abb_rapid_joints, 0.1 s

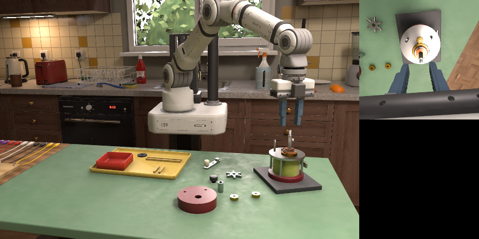R joints -39 46 66 0 68 19, 583 421 191, 0 0 -100, -33 94 0, 35. Torso joints 535. Base. Camera 1568 271 438, -96 -17 -24, -17 99 -2
MoveAbsJ [-38.9,46.0,65.7,-0.1,68.5,19.4], vmax, fine, tool0;
g_MoveTo 34.6;
Set_torso [535.3];
Set_base [0.0,0.0,0.0];

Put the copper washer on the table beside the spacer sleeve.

MoveAbsJ [-39.2,46.2,65.7,0.1,68.2,19.7], vmax, fine, tool0;
Set_base [0.1,0.0,0.0];
